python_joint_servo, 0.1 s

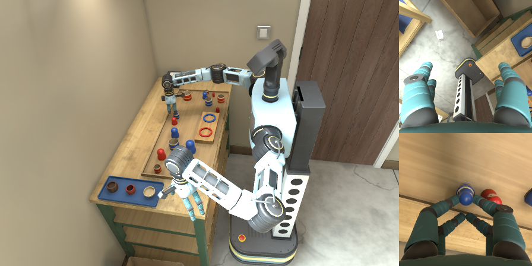R joints 76 42 -80 52 -98 84 87, 591 -378 69, 0 0 -100, -21 98 0, 19, tips 19 -16 131, 19 18 131, -19 8 128, -19 -8 128. L joints 119 89 -90 109 -80 116 -25, 363 431 310, 0 0 -100, 67 -74 0, 112, tips 19 66 131, 19 -66 131, -19 -66 131, -19 66 131. Torso joints 707. Base. Camera 203 957 1139, 12 -72 -68, -99 -10 -7
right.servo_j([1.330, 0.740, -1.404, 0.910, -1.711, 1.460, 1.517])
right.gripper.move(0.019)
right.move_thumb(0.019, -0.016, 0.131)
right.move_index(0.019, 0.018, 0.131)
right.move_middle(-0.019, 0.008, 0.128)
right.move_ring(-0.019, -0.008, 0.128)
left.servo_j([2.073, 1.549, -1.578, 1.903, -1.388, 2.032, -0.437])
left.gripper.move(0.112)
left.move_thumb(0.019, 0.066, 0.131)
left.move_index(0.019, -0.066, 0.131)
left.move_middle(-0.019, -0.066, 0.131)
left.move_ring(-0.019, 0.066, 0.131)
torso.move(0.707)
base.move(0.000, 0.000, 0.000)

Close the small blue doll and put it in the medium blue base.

right.gripper.move(0.023)
right.move_thumb(0.019, -0.020, 0.131)
right.move_index(0.019, 0.022, 0.132)
right.move_middle(-0.019, 0.012, 0.128)
right.move_ring(-0.019, -0.012, 0.128)
